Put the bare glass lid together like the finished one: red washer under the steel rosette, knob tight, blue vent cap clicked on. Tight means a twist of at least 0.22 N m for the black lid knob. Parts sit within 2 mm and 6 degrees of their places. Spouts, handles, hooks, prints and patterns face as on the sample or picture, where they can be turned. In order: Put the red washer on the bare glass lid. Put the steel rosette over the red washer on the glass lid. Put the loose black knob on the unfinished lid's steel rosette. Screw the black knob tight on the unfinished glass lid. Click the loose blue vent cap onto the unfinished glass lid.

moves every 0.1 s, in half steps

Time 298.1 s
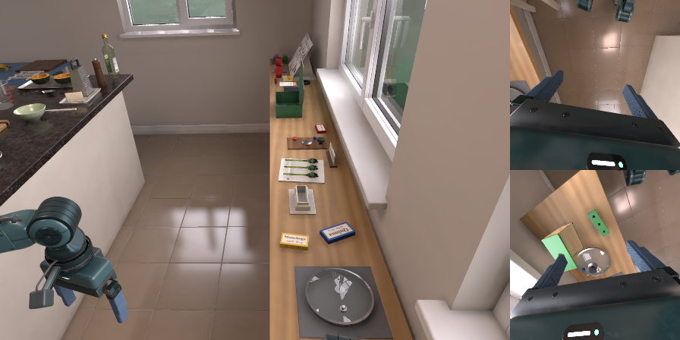C532 R521648297500600501405500533110e498607227 L419641352500600500406500533110e347599337

hold
hold
B502502498
B503504496
B505505495
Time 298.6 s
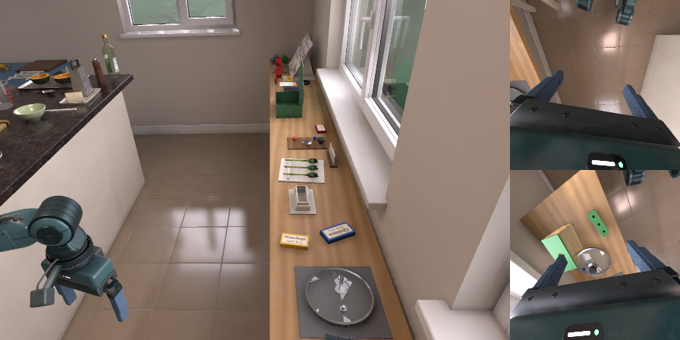C532 R520648298500600501406500533110e497607227 L419641352500600500406500533110e347599338

B506507494
B508509492
B510511489
B512512487
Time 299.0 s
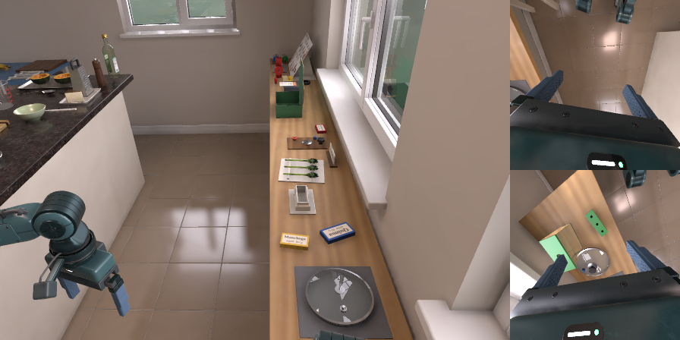C532 R519648298500600501407500536110e495607228 L419641356500600500407500536110e347599343

B513514486
B514515485
B516517483
B518518482
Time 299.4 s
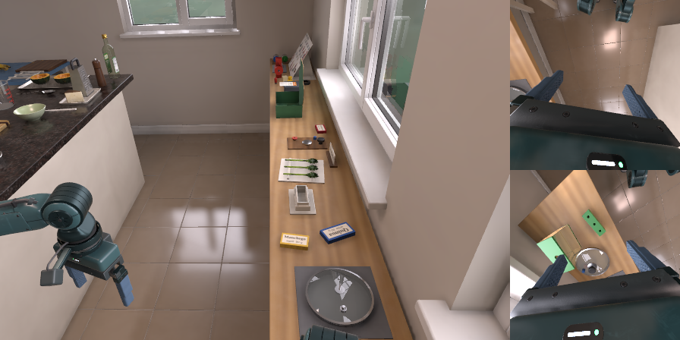C532 R517648300500600501408500540110e489608231 L420641362500600500408500540110e347599352

B519520480
B520522478
B522523477
B523525476
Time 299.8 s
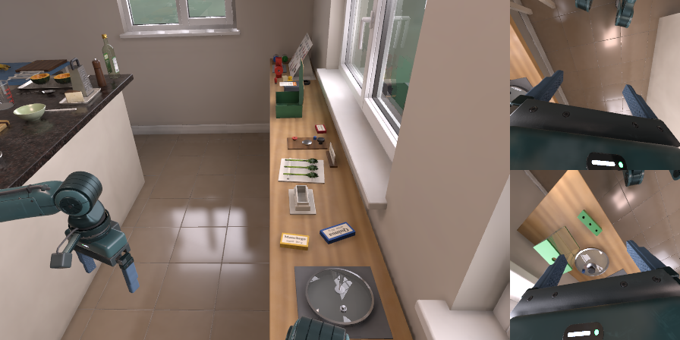C532 R514648303500600501411500546110e482608235 L421640371500600500411500546110e347599365

B525526474
B526527472
B527528471
B528530470
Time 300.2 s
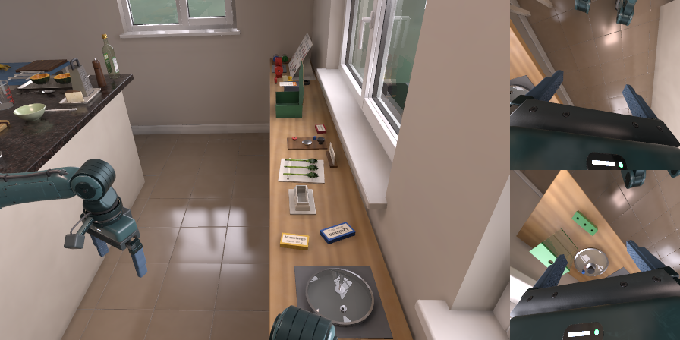C532 R510648306500600501415500552110e473608241 L423641380500600500415500552110e349599381

B530531469
B531532468
B532533467
B533534466
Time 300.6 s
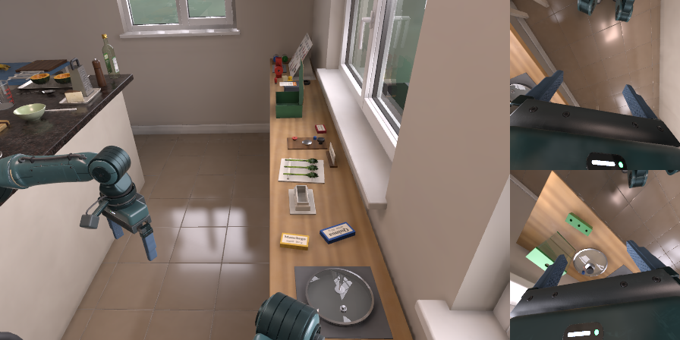C532 R506648311500600501420500561110e463608250 L427641394500600500421500561110e353599401

B534535465
B535536464
B536537463
B536537462
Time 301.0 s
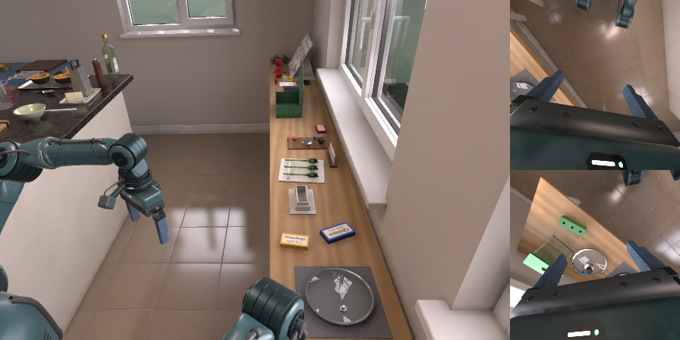C532 R502648316500600501427500569110e453608260 L432641408500600500428500569110e359599422

B537538461
B538539461
B538539460
B539539460
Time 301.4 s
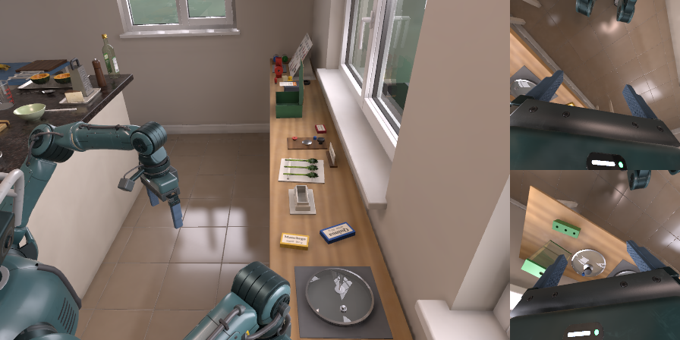C532 R498648323500600501436500577110e444608272 L439641421500600500436500577110e368599444

B539540459
B540541459
B540541458
B540541458
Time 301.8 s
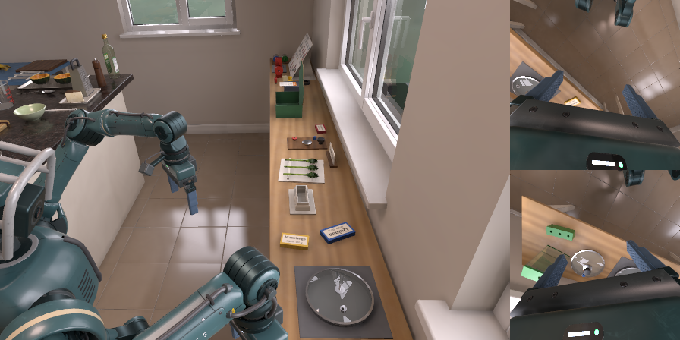C532 R495648330500600501446500584110e435608286 L449641435500600500446500584110e381599465

B540541458
B541541458
B541541458
B541541458
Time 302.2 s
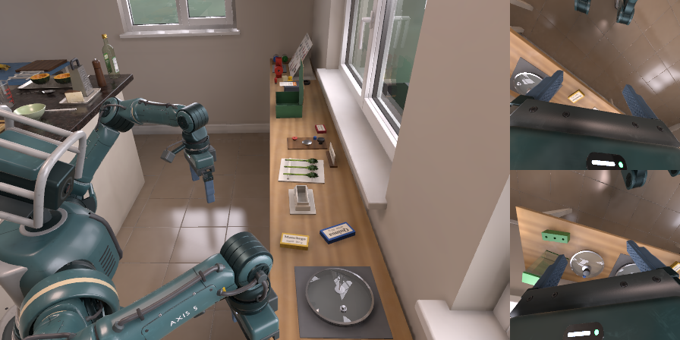C532 R493648337501600501456500590110e428608301 L460641447500600500456500590110e397599486

B540541459
B540541459
B540541459
B539541459
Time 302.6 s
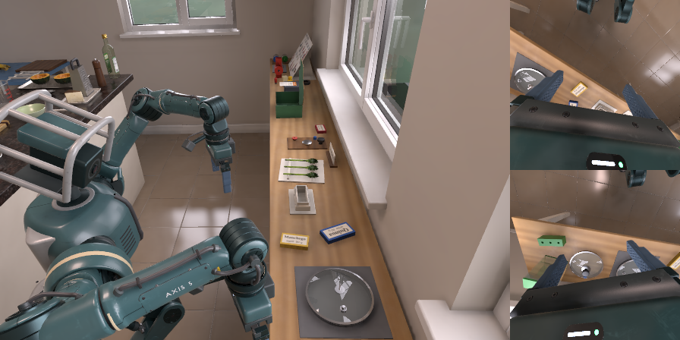C532 R492648345501600501467500595110e423608317 L472641458500600500468500595110e414599504

B539540459
B538539460
B538539461
B537538461
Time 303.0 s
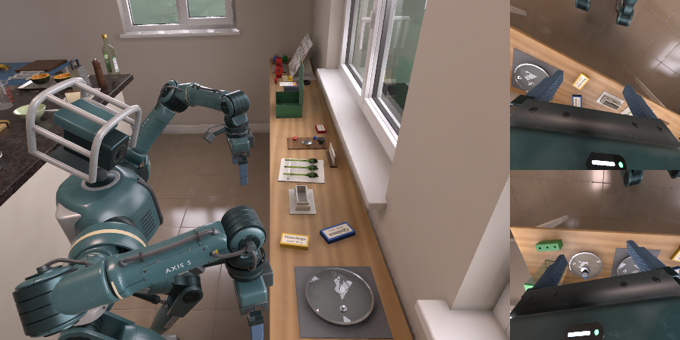C532 R492648352501600501479500598110e420608333 L485641467500600500479500598110e433599519

B537538462
B536537463
B535536464
B534535464
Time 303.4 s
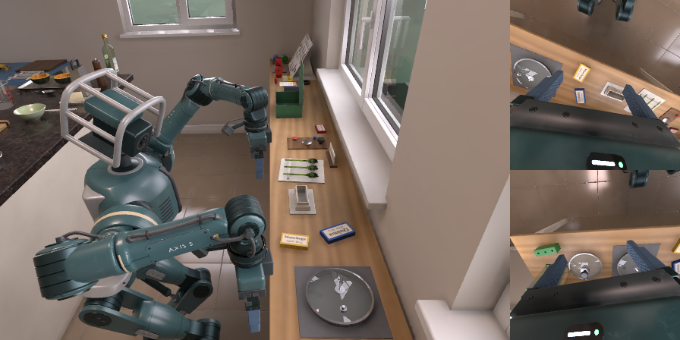C532 R492648358501600500488500599110e419608348 L497641473500600500488500599110e452599532

B533534465
B532533466
B531532467
B531532468
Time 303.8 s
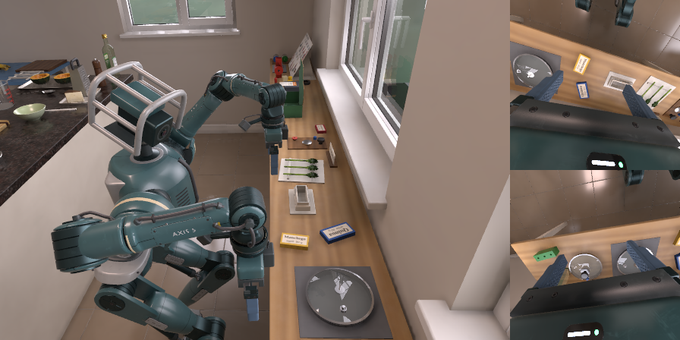C532 R493648364501600500498500600110e419608361 L509641478500600500498500600110e471599541

B529530470
B528529472
B526527473
B525526473
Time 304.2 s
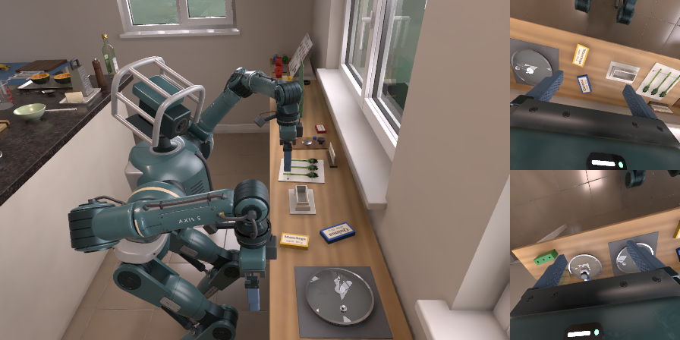C532 R495648370501600500507500600110e421608373 L522641482500600500508500600110e487599548

B524525475
B522524476
B521522478
B519521479
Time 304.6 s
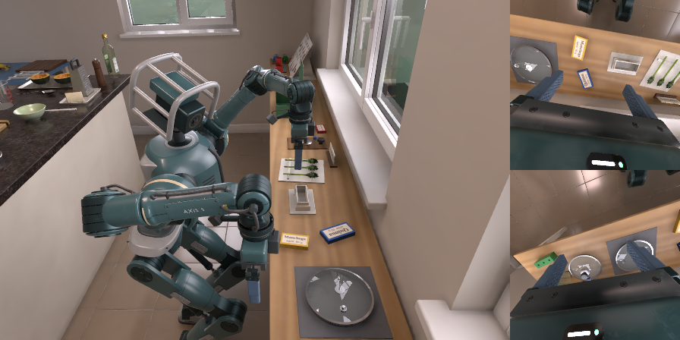C532 R496648374501600500514500599110e423608382 L531641484500600500514500599110e501599552

B518519481
B516518483
B515516485
B514514486
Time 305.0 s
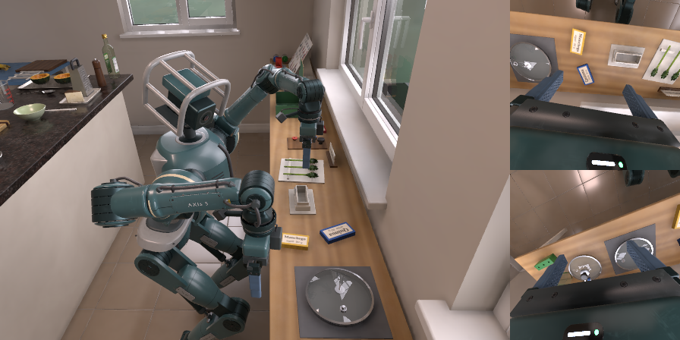C532 R498648377501600500519500598110e424608389 L537641485500600500519500598110e512599554

B512512487
B510511489
B508509491
B507508493
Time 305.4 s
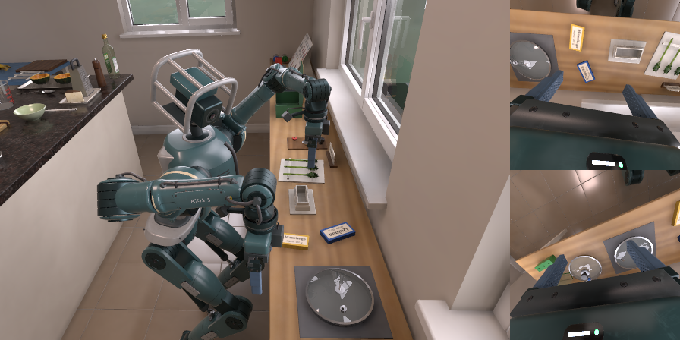C532 R499648379501600500522500598110e426607393 L541641485500600500522500597110e519599556

B505506494
B504504496
hold
hold
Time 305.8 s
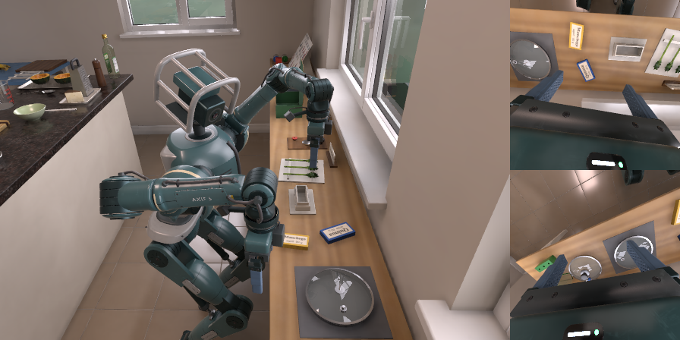C532 R499648379501600500523500597110e426607395 L543641485500600500523500597110e521599556

hold
hold
hold
L502512516500500500460
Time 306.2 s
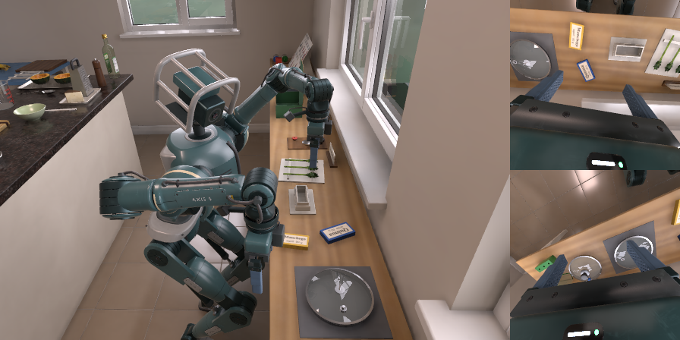C532 R499648379501600500523500597110e426607395 L543641485500600500523500597110e521599556

L507528535500500500460
L513546561500500500460
L515556577500500500460
L517564586500500500460e511518588
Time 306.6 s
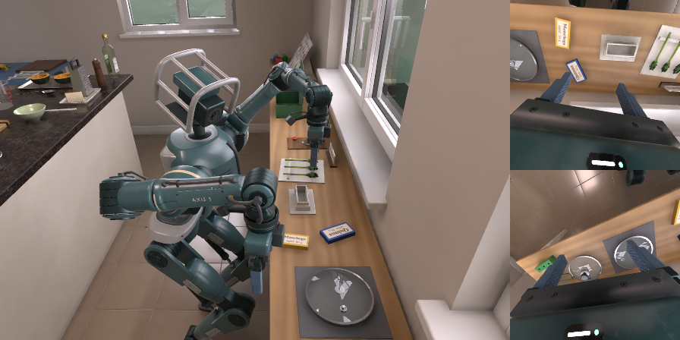C532 R499648379501600500523500597110e426608395 L545649496501600500523500597083e524602568

L517568589501500502460e507522586
L517566592501500502466e504526586
L516564594e501532588
L513560597e494534589
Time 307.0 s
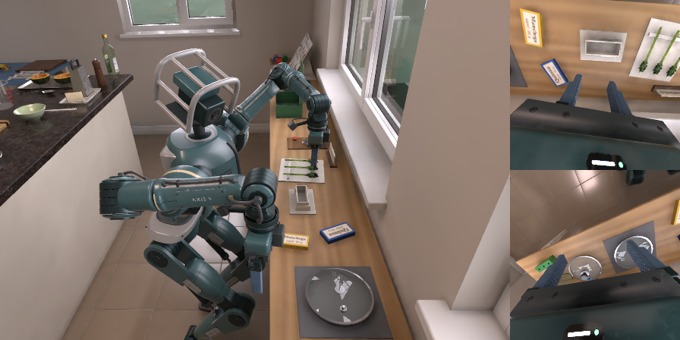C532 R499648379501600500523500597110e426607395 L549665518500600500523500597043e525607587

L510554599e487538590
L508548603e480540590
L508544606e471542589
L508542606e467546587
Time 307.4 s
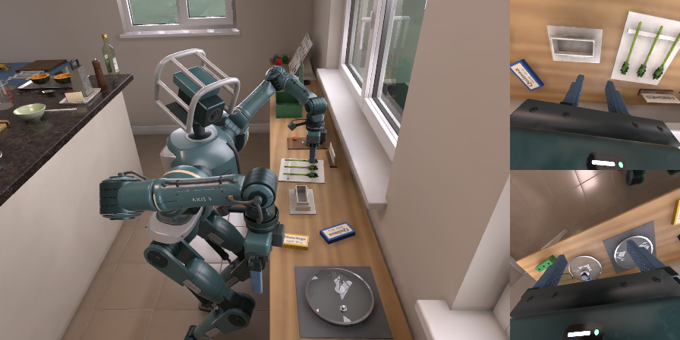C532 R499648379501600500523500597110e426608395 L551675540500600500523500597040e521616606

L505542606e462550584
L502536608e454554580
L500528610e447558578
L497520612e440562573
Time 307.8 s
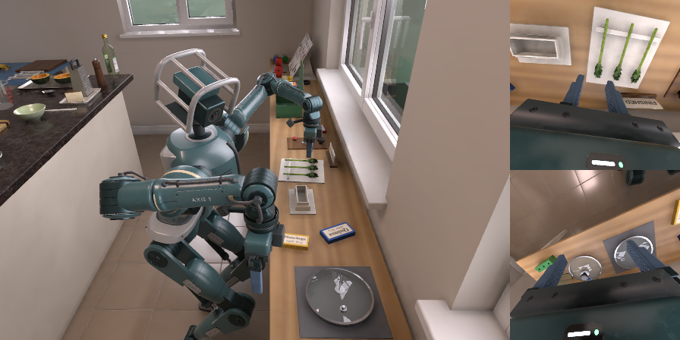C532 R499648379501600500523500597110e426608395 L552682562500600500523500597040e512627623

L496512613e437564565
L493510613e435568557
L493508613
L494508615
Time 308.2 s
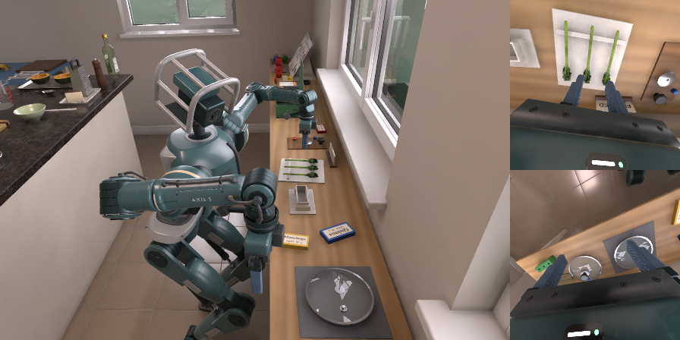C532 R499648379501600500523500597110e426608395 L550684586500600499523500597040e498642636

L494506615
L494506615
L493508616
L494508617
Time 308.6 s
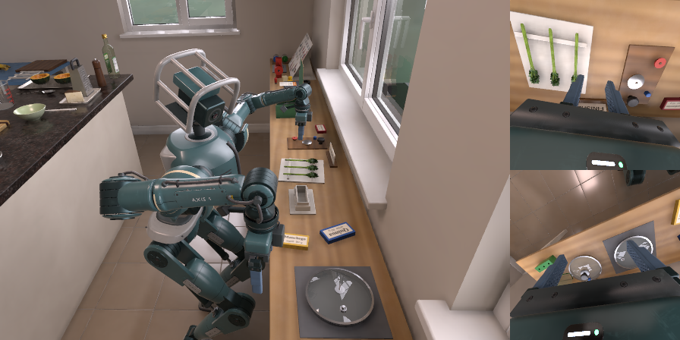C532 R499648379501600500523500597110e426608395 L549686610500600499523501597040e487657641

L494506617501500502500e462534507
L495506616e468518505
L494506615e473510504
L495506616e477504503
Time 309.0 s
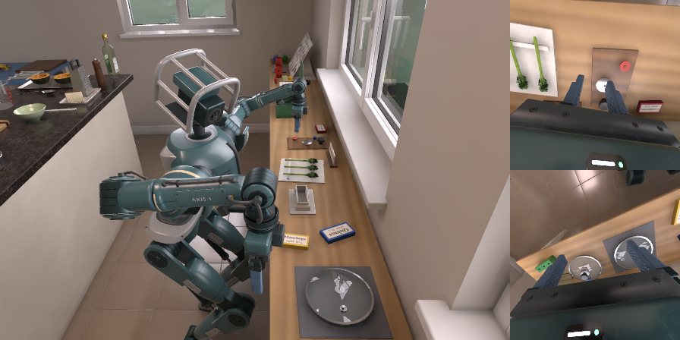C532 R499648379501600500523500597110e426608395 L547688634500600499523501597040e480663642

L494510615e481502502
L497528602
L498548584
L498554552
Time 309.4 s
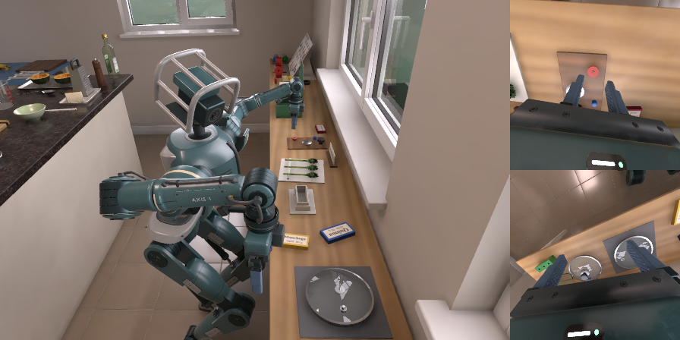C532 R499648379501600500523500597110e426608395 L546696653499600499523501597040e476664642

L500548523
L501528504
hold
L502500499
hold
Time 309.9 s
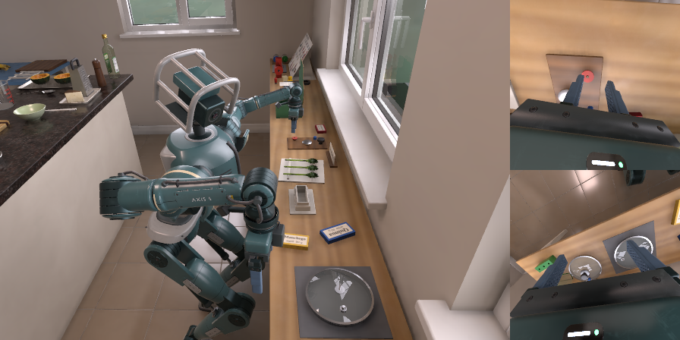C532 R499648379501600500523500597110e426608395 L546701655500600500523500597040e475665642

L503500498
L506510485
L507524474
L504536479
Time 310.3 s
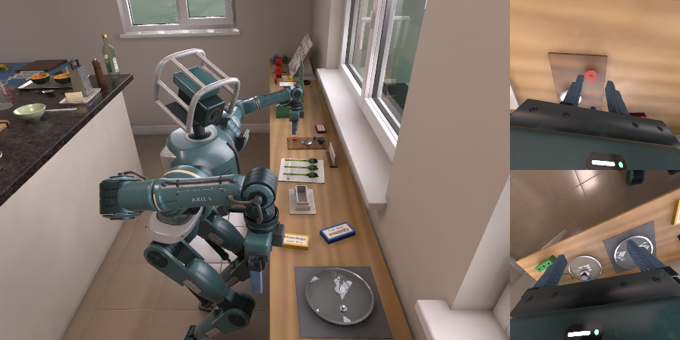C532 R499648379501600500523500597110e426608395 L547702653500600500523500597040e475664642

L500542490
L500534497
L502520499
L500510500
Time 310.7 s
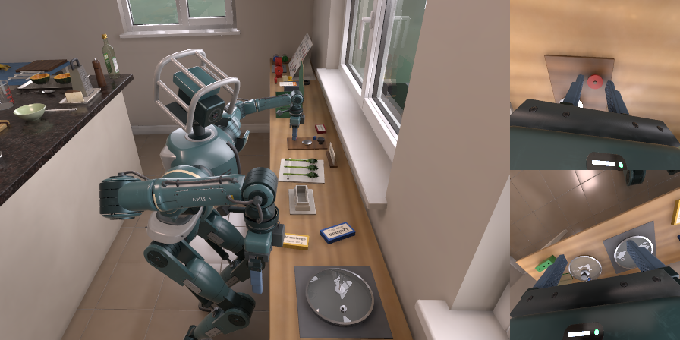C532 R499648379501600500523500597110e426607395 L547709650500600500523500597040e474665643

hold
L500502500
L500500500500500500474
hold
hold
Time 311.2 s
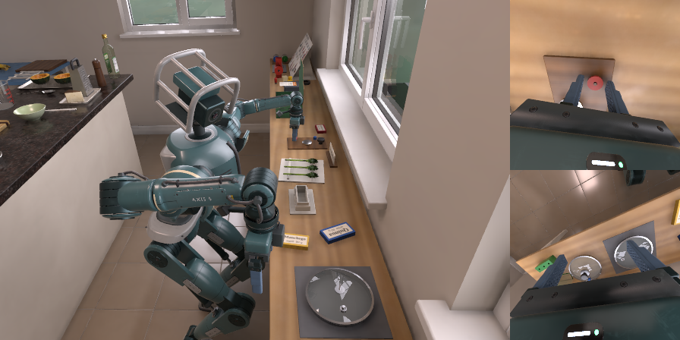C532 R499648379501600500523500597110e426607395 L547710650500600500523500597040e473665643

hold
hold
hold
hold
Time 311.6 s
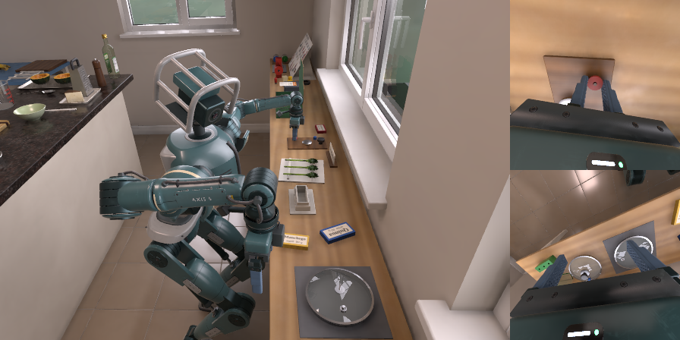C532 R499648379501600500523500597110e426608395 L547710650500600500523500597027e473665643

hold
L500484500
L500466500
L502442499e512502498
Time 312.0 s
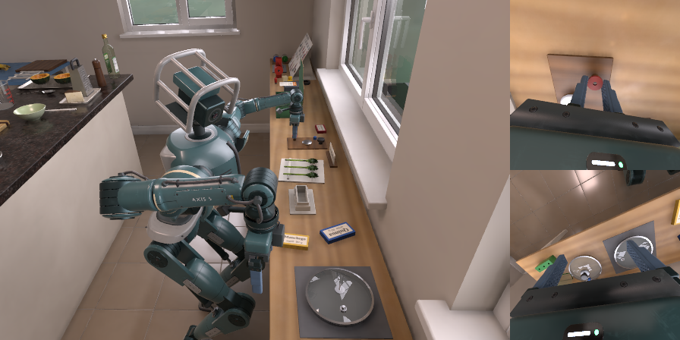C532 R499648379501600500523500597110e426608395 L547706650500600500523500597027e474665643

L502424496
L503416482
L501422463
L501446440
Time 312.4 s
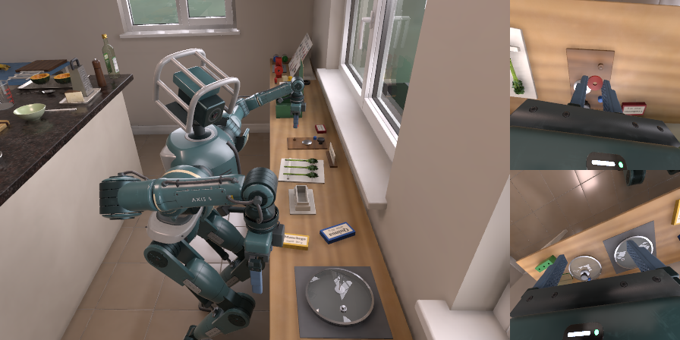C532 R499648379501600500523500597110e426607395 L547689645500600500523500597027e477663642

L501472428
L500490436
L501498453
L501502476
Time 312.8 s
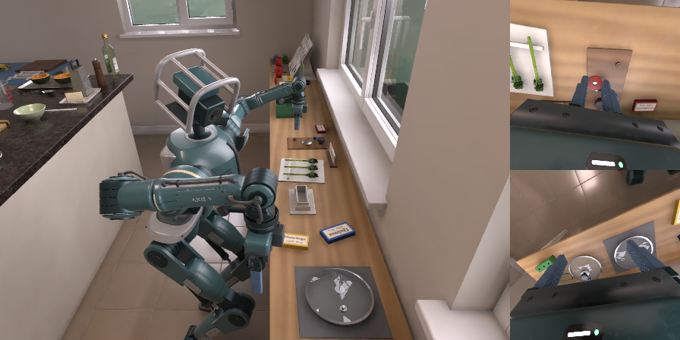C532 R499648379501600500523500597110e426607395 L548687633500600500523500597025e479661642

hold
L500500500
hold
hold
L500500500 B500498500
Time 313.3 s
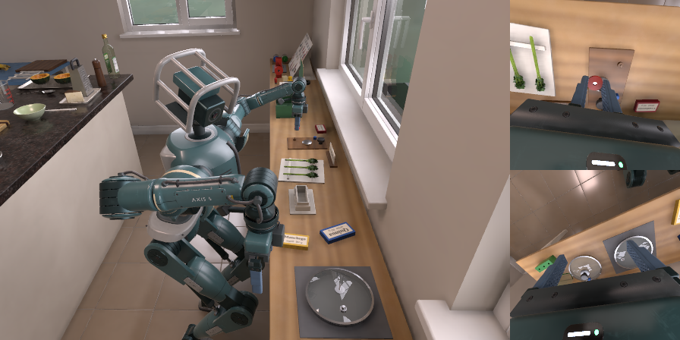C532 R499648379501600500523500597110e426607395 L548687633500600500523500597025e479661642

B501494500
B502489500
B503485500
B504481500
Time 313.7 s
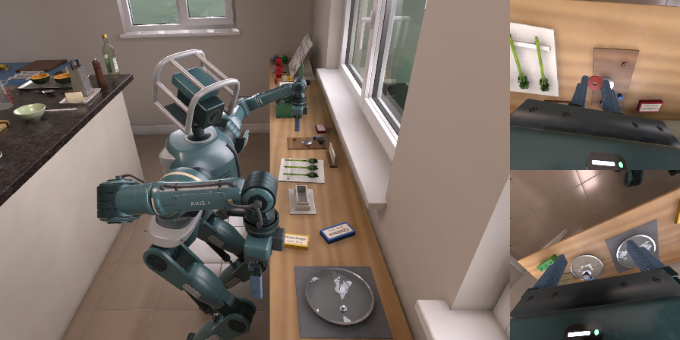C532 R499648375501600500523500597110e426607391 L547687629500600500523500597025e479661638

B505477501
B506474501
B506471500
B506468500
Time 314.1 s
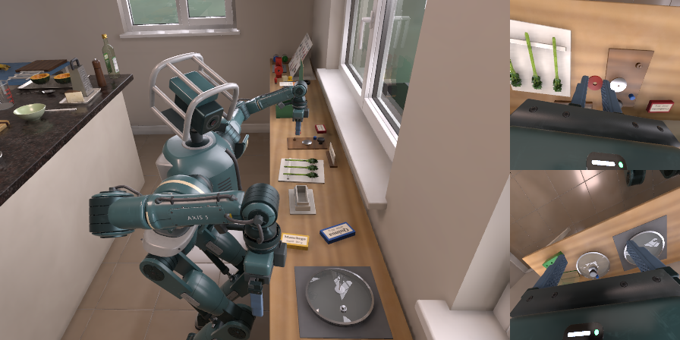C532 R499648364501600500523500597110e426607380 L547687618500600500523500597025e479661628

B507465501
B508463501
B508462500
B508461500
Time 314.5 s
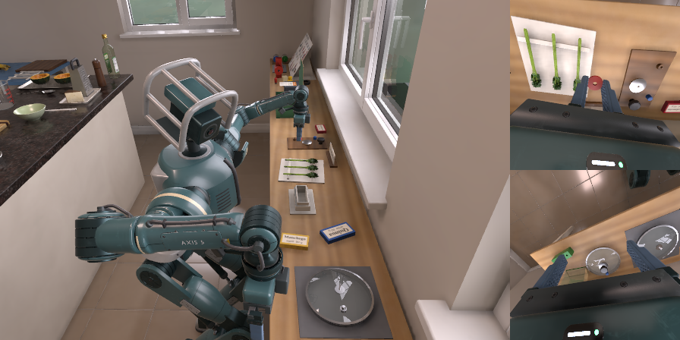C532 R499648349501600500523500597110e426607364 L547687603500600500523500597025e478661612

B508461501
B508461501
B508461501
B507462500
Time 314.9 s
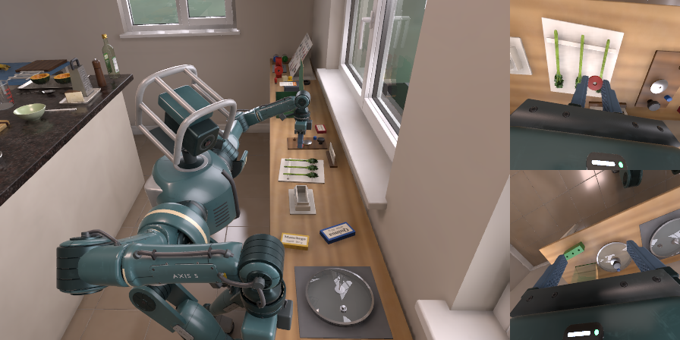C532 R499648332501600500522500597110e426607347 L546687587500600500522500597025e477661595

B507463500
B507466500
B507468501
B506471501
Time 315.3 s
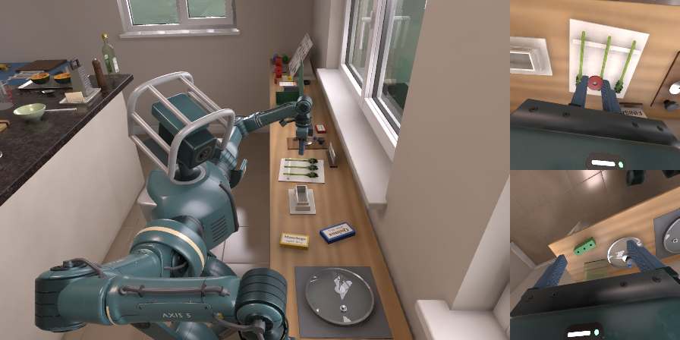C532 R498649317501600500522500597110e426607333 L545687572500600500522500597025e477661581

B505474500
B505477500
B504481500
B503485501
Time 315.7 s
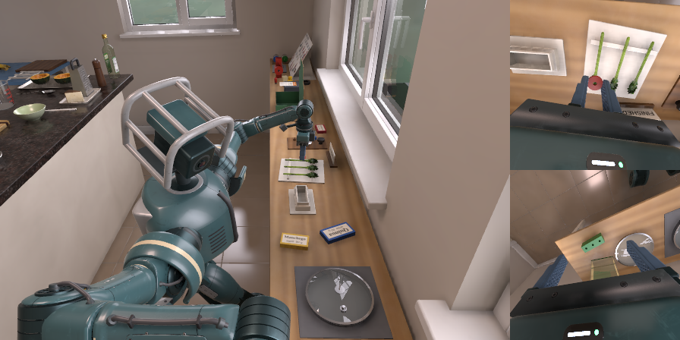C532 R498649307501600500522500597110e426607322 L545687561500600500522500598025e477661570

B502490500
B501494500
hold
hold
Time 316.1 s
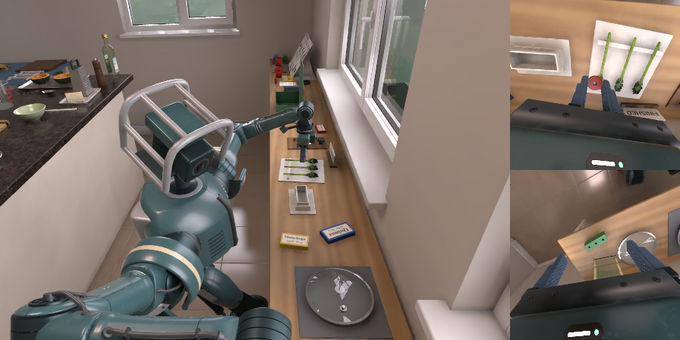C532 R498649304501600500522500597110e425607319 L545687559500600500522500598025e476661567

hold
hold
hold
L501500479
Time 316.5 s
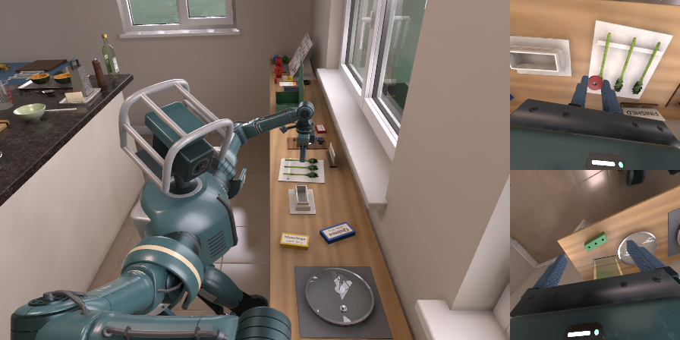C532 R498648304501600500522500597110e425607319 L545687559500600500522500598025e476661568

L502500455
L504500425
L504500402
L504500389
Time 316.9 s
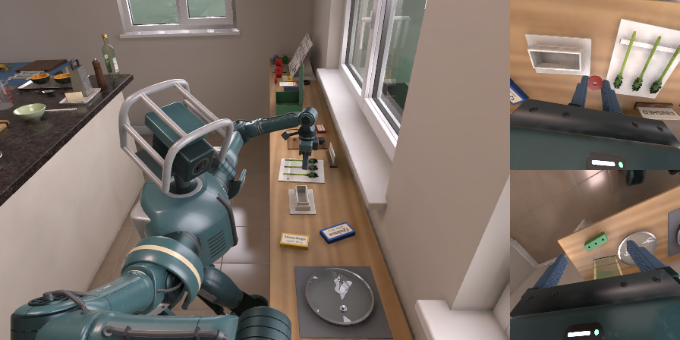C532 R498648304501600500522500597110e425607319 L546687545500600501522500598025e479659567

L506500385
L506500383
L506500383
L505500384
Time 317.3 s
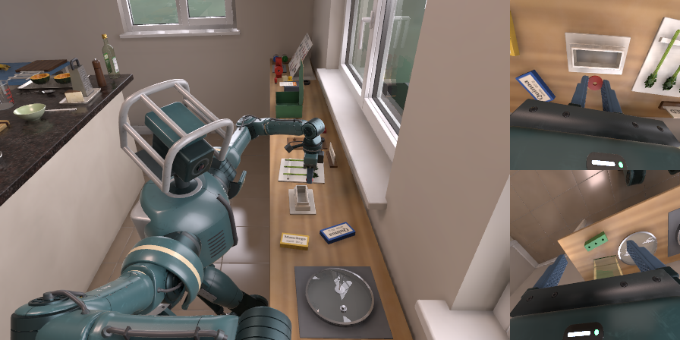C532 R498648304501600500522500597110e425607319 L547687521500600501522499597025e490652565

L506500383e569450468
L506500383
L506498383
L506500383
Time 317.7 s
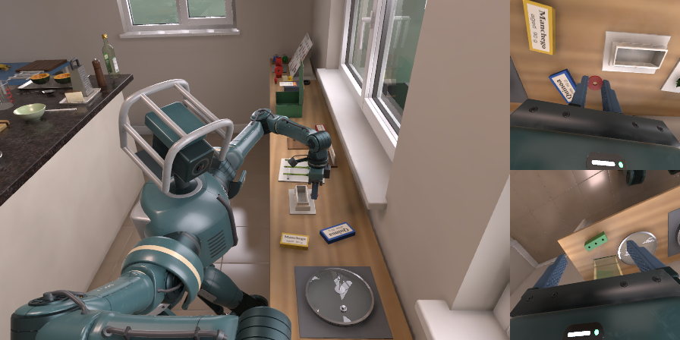C532 R498648304501600500522500597110e425607319 L548687493500600501522499597025e505642557

L506500383
L506498383e572454427
L506498383e569456417
L507498384e566462409
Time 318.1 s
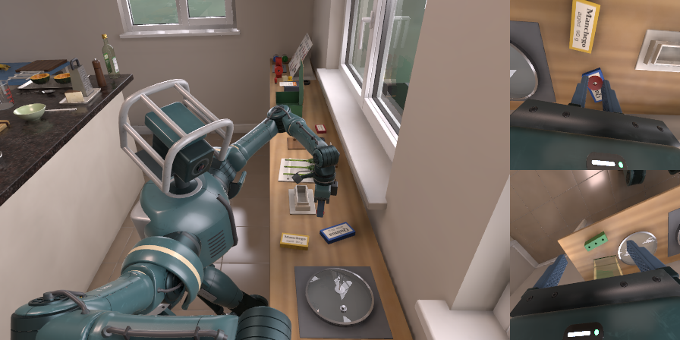C532 R498648304501600500522500597110e425607319 L549687472500600500522500597025e520632541

L507500384499500498500e561472403
L506500383e554476398
L506500383e547482396
L506500383e539486392
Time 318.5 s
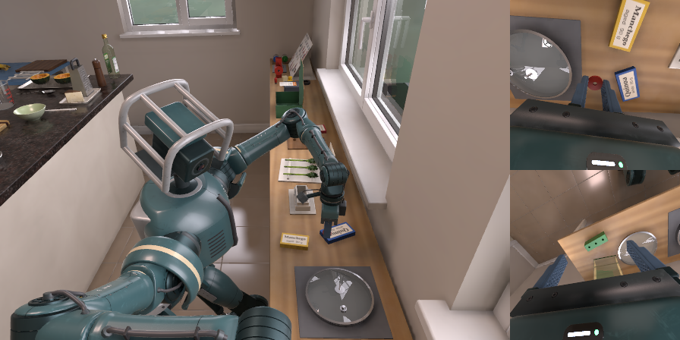C532 R498648304501600500522500597110e425607319 L550687444500600500522500597025e532627520

L507500384e532492390
L507500384e524496389
L506502385e517500389
L506510388e511508392
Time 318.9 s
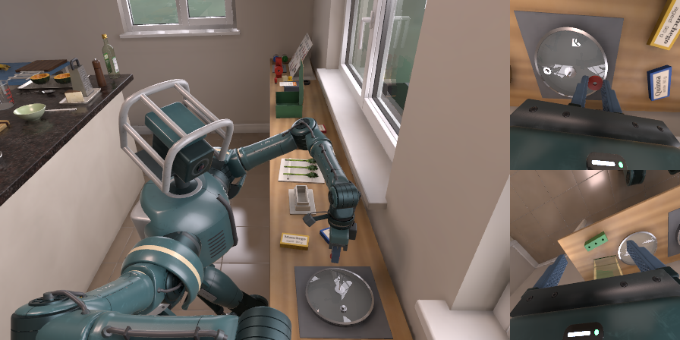C532 R498648304501600500522500597110e425607319 L551688420500600500522500597025e537626496

L507520400e506514401
L506532434
L504540469
L502528493
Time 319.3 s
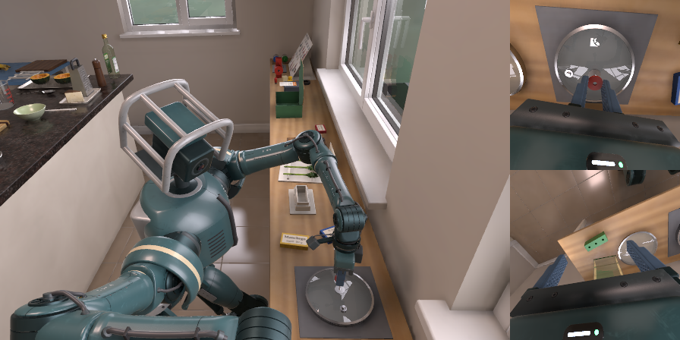C532 R498648304501600500522500597110e425607319 L552694408500600500522500598025e538630481

L500512500
hold
hold
L503502500
L504504499
